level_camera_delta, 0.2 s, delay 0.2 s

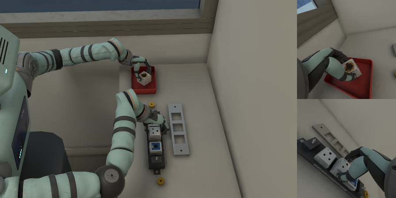R 32 953 701, 0 100 -2, 100 0 3, 40, tips 13 10 104, 18 63 105, 3 64 105. L -13 949 999, 27 93 -25, -68 0 -74, 40, tips 13 -13 104, 19 -65 105, 3 -66 105. Base. Camera 1011, 0 74 67, 100 -1 0

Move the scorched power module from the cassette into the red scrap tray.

R500509500500500500485t501518497i499489498m501493499 L500510501500500500486t501484497i499510498m501506499 B500500500
